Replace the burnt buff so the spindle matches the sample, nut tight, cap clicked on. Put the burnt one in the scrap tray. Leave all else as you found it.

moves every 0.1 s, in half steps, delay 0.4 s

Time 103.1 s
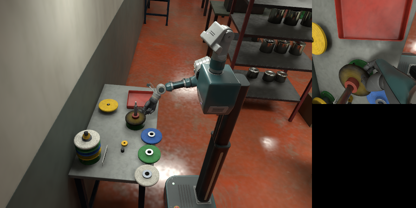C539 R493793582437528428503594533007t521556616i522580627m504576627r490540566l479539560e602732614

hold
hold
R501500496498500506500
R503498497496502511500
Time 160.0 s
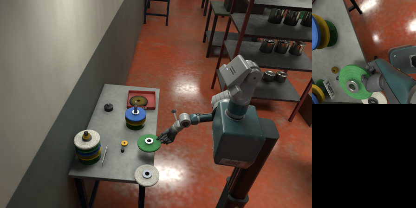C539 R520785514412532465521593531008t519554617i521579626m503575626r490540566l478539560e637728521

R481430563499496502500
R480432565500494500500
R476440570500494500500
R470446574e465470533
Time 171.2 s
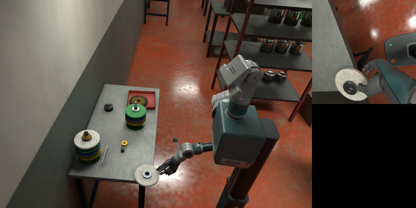C539 R523806467413531461520594529039t515529625i521585625m504582626r490540566l478539560e639744481

hold
hold
Rt502520496i500489500m500491500
Rt504531488
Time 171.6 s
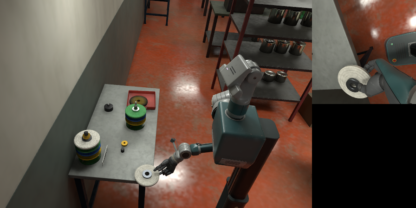C539 R520806466413531460520594529039t515529625i521585625m504582626r490540566l478539560e636747479

Rt505531486i500490500m500491499
Rt505526485i500491501m500491499
Rt506526480i500491500m500489498
Rt505526479m500488498
Rt504526477i500487499m500486496
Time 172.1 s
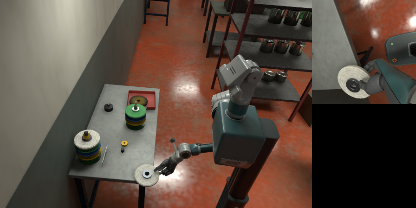C539 R520806466413531460520593529017t517545621i521579626m504576626r490540566l478539560e636747478

Rt504524479
Rt503523479
Rt503523480
hold
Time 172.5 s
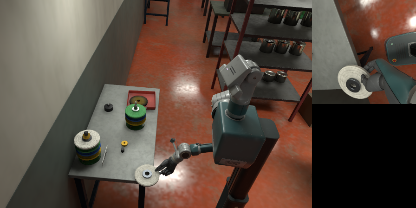C539 R520806466414531461520593529008t520555616i522581627m504576626r490540566l478539560e635747478

hold
R499488497501500503500
R499472497
R500454500502500501500e509496506
R500440506e508496512
R496434531500500500500e504494534
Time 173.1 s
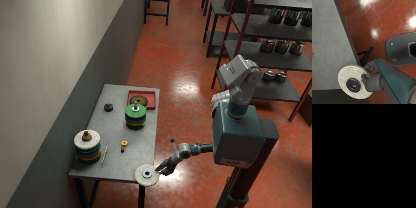C539 R520806466413531461520593530008t520556615i522581627m504576626r490540566l478539560e635747478

R492436557500500500500e496494557
R489442575500498500500e492490572
R489448582e492486579
R489452582e491482581
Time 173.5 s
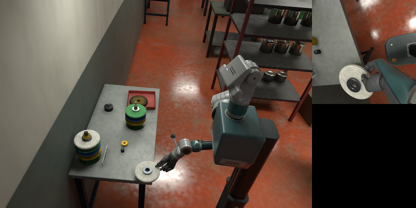C539 R519795467414532461520593531008t520556615i522581627m503576626r490540566l478539560e637746479

R489452580499498502500
R491450581
R490450582501498503500
R490452582
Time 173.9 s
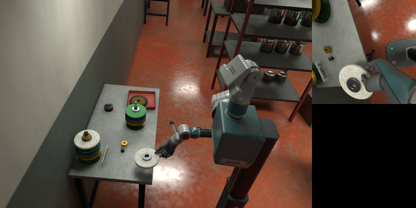C539 R517783484414533460521593531007t520556615i522581627m503576626r490540566l478539560e636744493

R490452582499498502500e490464567
R490452582500498500500e491460565
R490452582e490462556
R491452581501498503500
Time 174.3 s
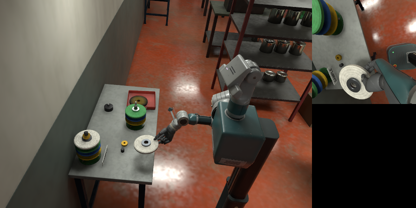C539 R515773502415532459520593531007t520556615i522581627m503576626r490540566l478539560e633739508

R491452581
R490452582
R488454584500498500500
R485460585
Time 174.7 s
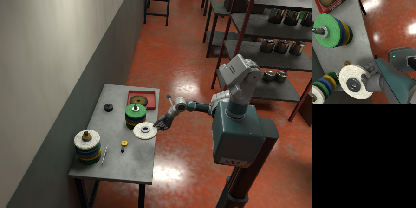C539 R513763521415532458520593532007t520556615i522581627m503576626r490540566l478539560e631731522

R481466585
R476474587499500502500
R469480587
R465490587
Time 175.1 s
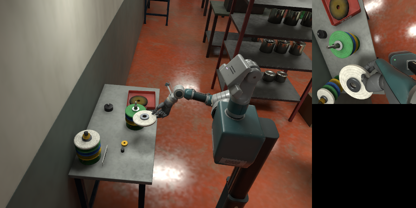C539 R511754539416533457519593532007t520556615i522581627m503576626r490540566l478539560e627725531

R462496584501500503500e444472538
R462500578e441472534
R468500569502500501500e442478526
R477500551
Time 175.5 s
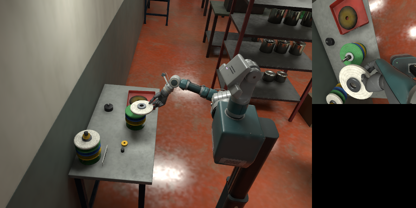C539 R504749559416532456519593532007t520556615i522581627m503576626r490540566l478539560e618720539

R485498533
R494496515
hold
R504498495
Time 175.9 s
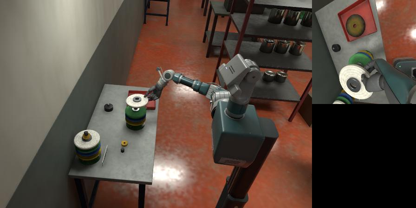C539 R496750575416532455518593532007t520556615i522581627m503576626r490540566l478539560e605714546

hold
hold
hold
hold
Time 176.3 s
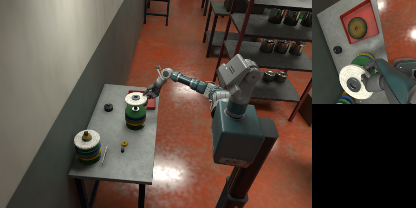C539 R494750579416532456518593533007t520556615i522581627m503576626r490540566l478539560e601713547

R504496495
hold
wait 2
R501514496503498503500
R502530494508498507500
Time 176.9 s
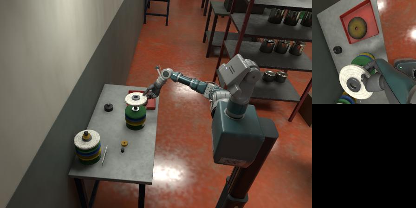C539 R494750579416532456518593533007t520556615i522581627m503576626r490540566l478539560e602713547

R502540494509498504500
R502540494509500499500
R501534496505500498500
R501528496501500496500
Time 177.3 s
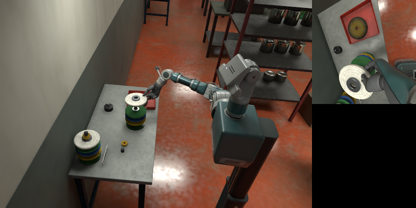C539 R494753578416532456517592534007t520556615i522581627m503576626r490540566l478539560e602714547

R501524496
R501522496501500498500
R501520496503500499500
R501518496
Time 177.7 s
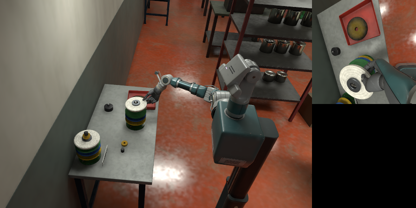C539 R494761578417534457517590539007t520556615i522581627m503576626r490540566l478539560e602718545

R503510497
R503502497500500500500
hold
hold
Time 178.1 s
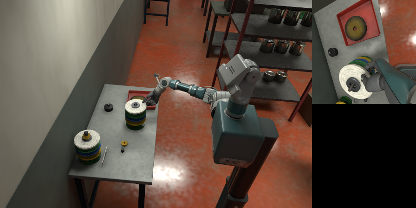C539 R494767578417536457519590540007t520556615i522581627m504576626r490540566l478539560e600719544

R501496496500500500500
hold
Rt497485505i500505500m500508500
Rt498481505i500507500m500510500
Ri500509500m500511500
Rt498481504m500505500
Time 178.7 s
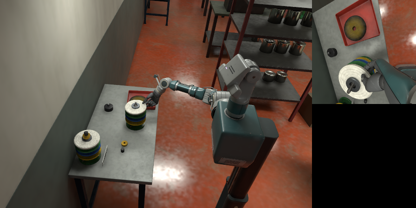C539 R494768578417537457519590540007t520556615i522581627m504576626r490540566l478539560e600720544

Rt499493501i500501500m500498500
Rt499499500i500494500m500494500
Ri500491500m500490500
Rt500503500i501489500
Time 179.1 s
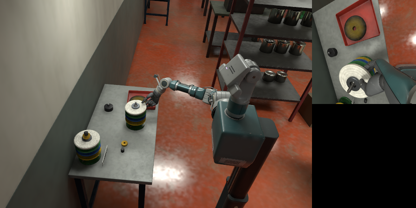C539 R494768578417537457519590540033t518539620i522590627m504585626r490540566l478539560e600720544

Ri501488500
R501496496i500489500m500497500
Rm500501500
Ri499493499m500504499
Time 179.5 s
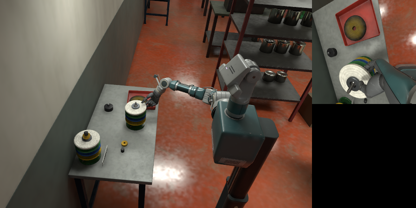C539 R494768578418537457519590540032t517536621i522585627m504580626r490540566l478539560e600720544

Ri499495500m500507499
R501494496498500499500i498497500
R505498498493500501500i499498500m500506500
R507502499490500503500i499497500
R508504497488500504500i500496500m499501502
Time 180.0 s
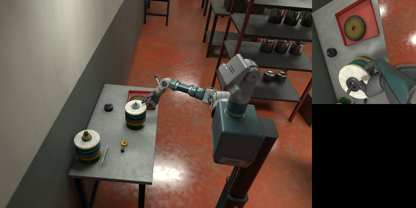C539 R494768578417537457519590540029t517537621i522582627m504579626r490540566l478539560e600720543

R513506501488502504500i501496500m499499502
R518506503i502497500m499497502
R525502508i502499500m499496501
R533498513i502502500m500497500
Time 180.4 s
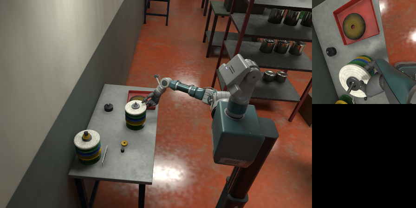C539 R495768578417533455518592535032t517537621i521584627m504583626r490540566l478539560e599720543

R538496518i501504500m500500499
R533498513i499504500m501502499
R522498509t499496501i498502499m501503498
Rt499495503
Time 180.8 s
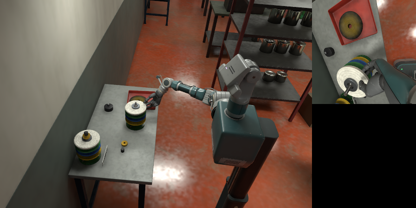C539 R498769579416530454517594531029t517537621i523582627m503580628r490540566l478539560e600721543

Rt498494503
R501498496t499496502
Rt499497501
R502498490503496499500t499481501i502496500m503500500
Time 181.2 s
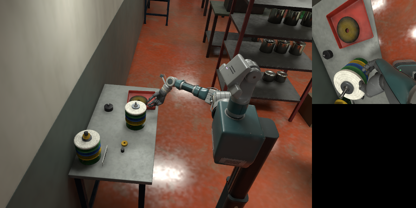C539 R504769583416530455517594531033t517535621i522585626m504581626r490540566l478539560e604720543

R501498477505492498500t500476501i502502500m503506500
R501498460512488496500t500478500i502504500m502507500
R501498440519482497500e526492500
R500498425521478496500m500503500
R500496416524476495500
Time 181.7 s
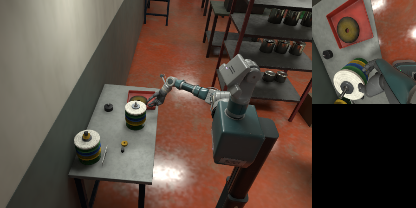C539 R504769582417531454517593531041t515527624i522585626m504582625r490540566l478539560e604720543

R498496413525474493500t500499500
R498498413525472493500
R497498412526472495500
R497498412526472495500
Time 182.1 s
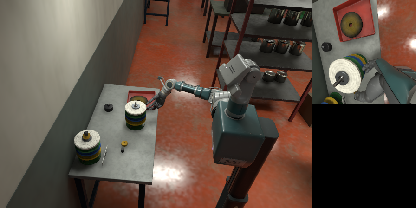C539 R504769571424539448515588544068t515506625i524588626m506588625r490540566l478539560e610719543

R499496411526472493500
R498496413525474493500
R492500417524474495500
R484504427526474495500
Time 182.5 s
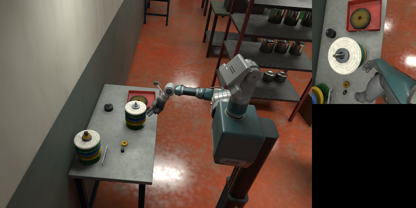C539 R504769552437553443508577563069t515505625i524588626m506589625r490540566l478539560e614717543

R478506442526474493500
R472508458525474493500
R468510472525472493500
R464512481524474495500
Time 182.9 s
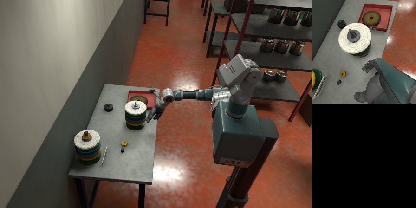C539 R504769534451566443497564577069t515504625i524588626m506589625r490540566l478539560e611715544

R462514487526474495500
R458514492526474493500
R455516495526474493500
R453516494526474493500
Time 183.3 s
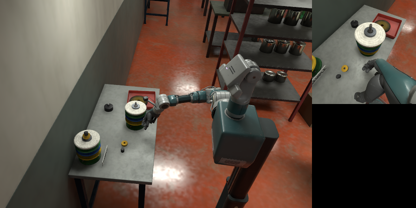C539 R499772524466579449483548586069t515504625i524588626m506589625r490540566l478539560e601718545

R454518492526474495500
R454518492526474495500
R455518495526474493500
R455516495526474493500
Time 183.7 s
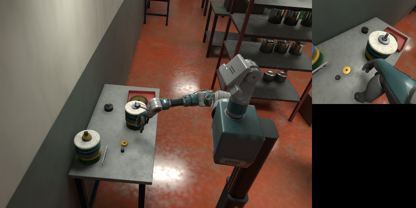C539 R490776523479589459467533588069t515504625i524588626m506589625r490540566l478539560e589723542

R455516493526474495500
R455518493524474495500
R460520492524476495500
R468520494524476495500
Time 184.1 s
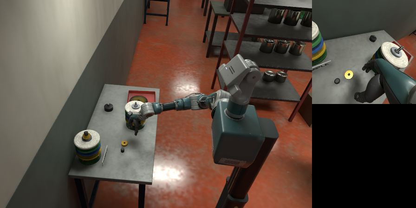C539 R479780522490596474450518585069t515504625i524588626m506589625r490540566l478539560e577726537

R476530495519482497500
R483546495509492499500e479510483
R488550497
R496542499
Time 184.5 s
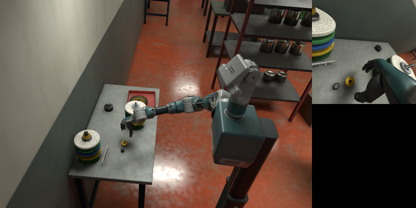C539 R470785522498600491435506575069t515504625i524588626m506589625r490540566l478539560e567728533

R501526498
R503512497
hold
hold
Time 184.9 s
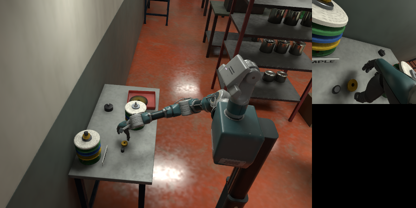C539 R465794521500600499428501570069t515504625i524588626m506589625r490540566l478539560e563730529

hold
hold
hold
R503498499
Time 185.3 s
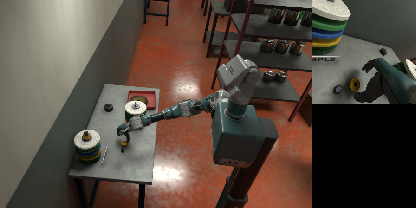C539 R465798521500600499429500570069t515504625i524588626m506589625r490540566l478539560e563732527

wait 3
R504508495t500505500i500497500m500494500
R506520491t500511500i500491500m500489500
R507528488t500511500i500490500m500488500
R507528488t500511500i500490500m500488500
R506526491t500510500i500489500m500488500
R504524495t500509500i500487500m500489500
R503522499t500510500i500493500m500494500
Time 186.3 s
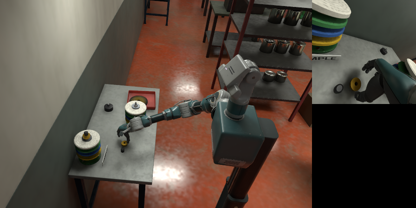C539 R466800521500600499429501570061t515509625i524585626m506584625r490540566l478539560e563733527

R503520497t500504500i500494500m500499500
Rt500504499i500496499m500498500r500500499
Rt501509497i499494498m500496499r500500497l501500498
Rt501506498i499496498m500497499
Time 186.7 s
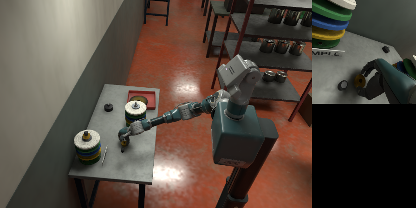C539 R467806519500600499429500570034t515521625i524571626m506569626r490540566l478539560e563735524

R506518496t501508499i499495499m500495500l501500497
Rt501509499i500495499r500501498l500501498
R507514494t501511498m500495500r500501498
R507502494501496498500
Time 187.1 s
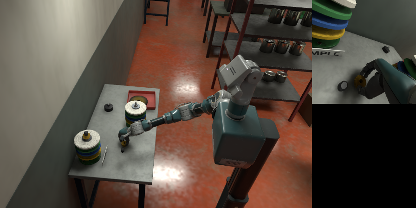C539 R466806520499600500429499570029t515523624i524567626m506567624r490540565l478539559e562735524

R507486494501492498500t501510498i499496499m500494499r500501498l500500499
R505464498501488498500
R506442502502482501500t501512497i499495498m499492497r500501498l500501498
R507426509500474500500t501512497i500498499m499492497r500501498l501501498e519458549
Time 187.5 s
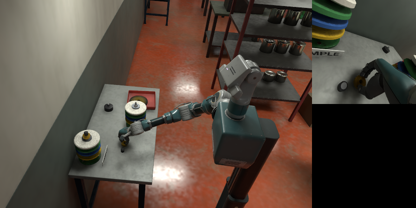C539 R466806520499600500429500570024t515526624i524563625m506567625r490541562l479540556e562735524

R509422515500468500500t499494502i501506502m500504501r500499505l501499505e521446556
R506416517500464500500
R506432511500470500500r500499506l500499505
R505464504m500502501r500500502
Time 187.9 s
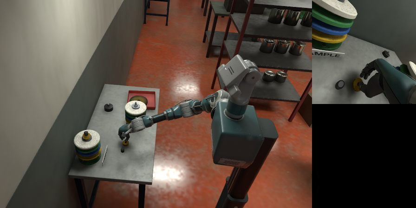C539 R467798520500600501421500561009t516535622i523559623m506560623r490542560l478540555e565732528

R501490498498496499500
hold
R501500498500500500500
hold
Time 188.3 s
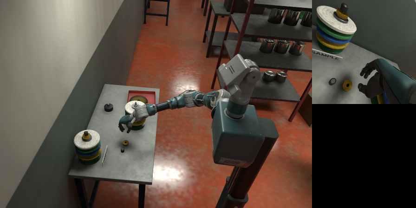C539 R468783524499600501409499542021t515529624i524565625m506565625r490540566l479539560e569721539

hold
R501506496500504500500t500499500i500501500m500501500
R502514494500510500500t500494500i500507500m500507500
R503524493500516500500t500488500i500512500m500512500
